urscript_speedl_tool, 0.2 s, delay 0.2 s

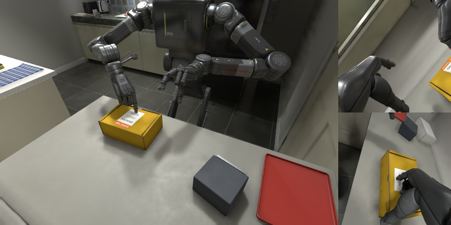R -190 442 639, -7 99 9, 59 12 -80, 71, tips 15 -12 123, 15 105 124, 7 44 74, -10 40 66, -22 39 60. L -2 339 545, -35 59 -73, 54 76 35, 96, tips 15 12 123, 24 -104 125, 6 -106 125, -10 -40 66, -21 -39 59. Base. Camera 537, -2 62 79, 100 3 0

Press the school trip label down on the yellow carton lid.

speedl(in_tool([0.000, -0.002, -0.045, 0.00, 0.00, 0.00]), a=5) # right
rq_move(65) # right
set_thumb([0.000, 0.000, 0.000]) # right
set_index([0.000, 0.000, 0.000]) # right
set_middle([0.000, 0.000, 0.000]) # right
set_ring([0.000, 0.000, 0.000]) # right
set_little([0.000, 0.000, 0.000]) # right
speedl(in_tool([0.000, 0.000, 0.002, 0.00, 0.00, 0.00]), a=5) # left
rq_move(0) # left
set_thumb([0.000, 0.000, 0.000]) # left
set_index([0.000, 0.000, 0.000]) # left
set_middle([0.000, 0.000, 0.000]) # left
set_ring([0.000, 0.000, 0.000]) # left
set_little([0.000, 0.000, 0.000]) # left
set_base([0.000, 0.000, 0.00])
